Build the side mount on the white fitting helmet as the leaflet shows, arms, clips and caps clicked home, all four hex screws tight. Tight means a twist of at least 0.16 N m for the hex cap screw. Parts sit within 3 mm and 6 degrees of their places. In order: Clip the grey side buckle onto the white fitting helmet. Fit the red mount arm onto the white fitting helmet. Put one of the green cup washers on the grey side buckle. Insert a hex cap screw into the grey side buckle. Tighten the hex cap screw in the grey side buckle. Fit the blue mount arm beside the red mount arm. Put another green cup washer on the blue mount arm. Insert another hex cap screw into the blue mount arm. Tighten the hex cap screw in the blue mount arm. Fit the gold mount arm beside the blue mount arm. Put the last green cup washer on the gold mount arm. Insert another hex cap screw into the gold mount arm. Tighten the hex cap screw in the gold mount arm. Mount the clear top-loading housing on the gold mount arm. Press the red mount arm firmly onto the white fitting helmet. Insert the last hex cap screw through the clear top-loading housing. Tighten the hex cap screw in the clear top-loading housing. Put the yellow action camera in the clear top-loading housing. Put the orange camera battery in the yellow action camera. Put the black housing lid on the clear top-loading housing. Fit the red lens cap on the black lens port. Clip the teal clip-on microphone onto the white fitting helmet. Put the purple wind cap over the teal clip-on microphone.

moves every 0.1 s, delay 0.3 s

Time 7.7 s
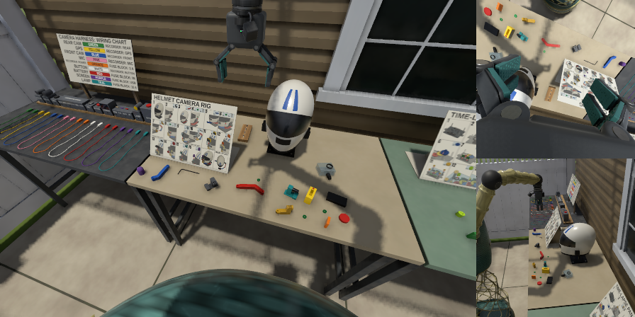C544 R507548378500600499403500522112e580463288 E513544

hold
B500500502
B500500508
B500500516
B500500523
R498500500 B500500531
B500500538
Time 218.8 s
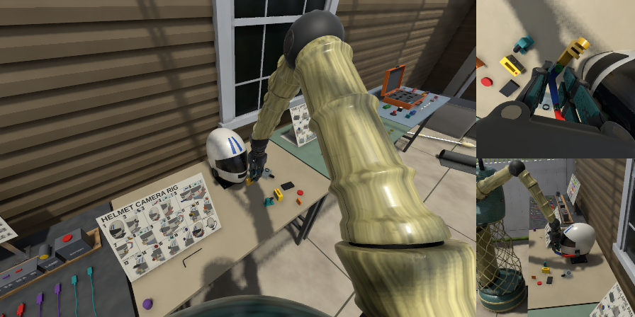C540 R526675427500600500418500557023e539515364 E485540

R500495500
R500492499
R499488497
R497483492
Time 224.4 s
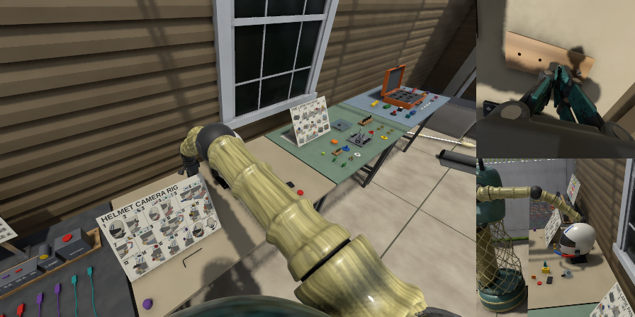C540 R437704445500600500438500578006e486575361 E485540

R500484499
R502479497
R506473495500499500500
R511466490499498500500
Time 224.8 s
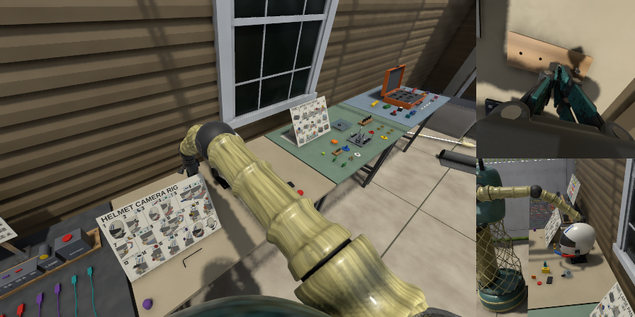C540 R437701446500600500438500578006e485573361 E485540

R516462484499497500500
R521457480499497501500
R525454477498497501500
R529453475498496501500e524439493
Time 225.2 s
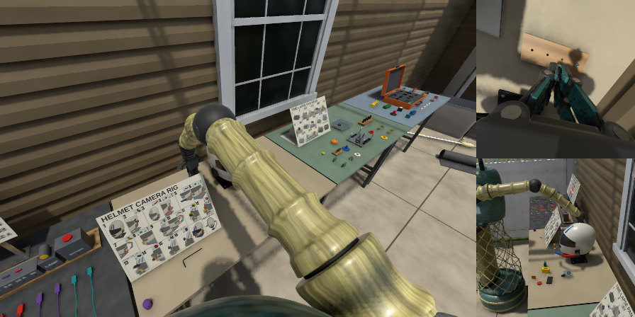C540 R439690443499600500437499578006e486558360 E485540

R532455475498496500500
R534456476498496500500
R536458476498496500500
R539460478498496500500
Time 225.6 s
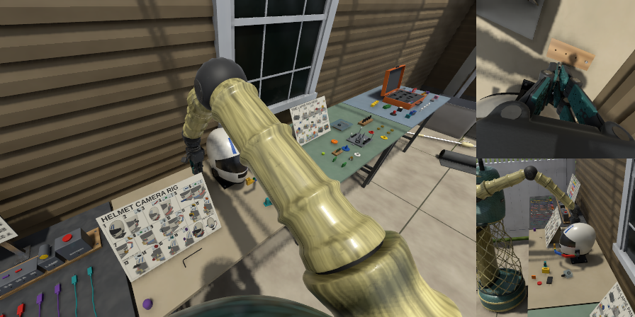C540 R449671433497600500433498574006e493531356 E485540

R542464479498496500500
R546468481498495500500
R549472483498495500500
R553479487499496500500e544473493
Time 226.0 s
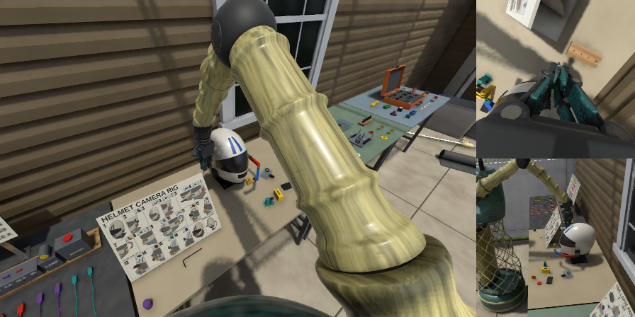C540 R465652423496600499428498570006e505508350 E485540

R556486491499496500500
R556497496499496499500
R556506502500496499500
R552517508501496499500
